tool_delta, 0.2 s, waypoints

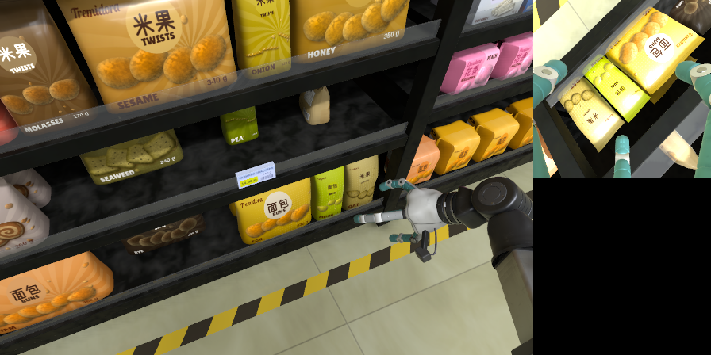R 218 646 447, -58 69 43, -51 -72 47, 118, tips 0 -68 147, 57 33 147, -57 33 147. Camera 1004, -4 75 66, 100 6 0

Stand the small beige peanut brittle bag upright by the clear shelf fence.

R499525488484498509502t500499500i502501499m498501499
